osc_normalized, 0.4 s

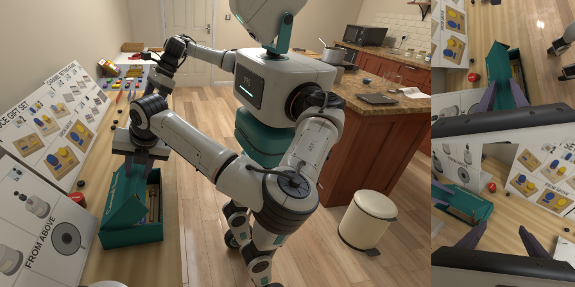R 472 -130 1081, 49 12 -87, 24 -97 0, 92. L 514 110 1022, 20 -40 -89, -96 11 -27, 37. Base. Camera 470 652 1450, -28 -80 -54, -95 30 4

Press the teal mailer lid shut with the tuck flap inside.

[0.002, 0.003, -0.001, 0.003, -0.001, 0.003, -1.00, -0.077, 0.009, -0.110, -0.037, -0.300, -0.004, 0.44, 0.000, 0.000, 0.000]
